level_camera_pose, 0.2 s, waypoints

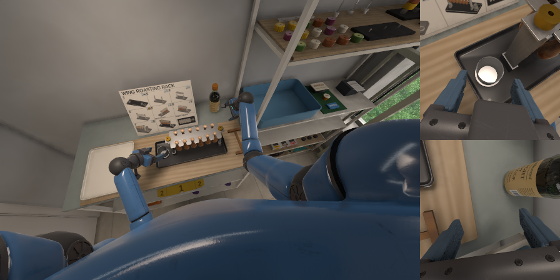R 124 704 620, -26 88 41, -28 -47 84, 94. L -302 713 328, 29 74 61, 90 0 -44, 76. Base. Head -14 60. Camera 824, 0 87 50, 100 0 0
R531676405474588541472453584094 L425678332529574561590500456076 B500500500 E500500

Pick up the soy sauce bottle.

R529677408468580551441441555094
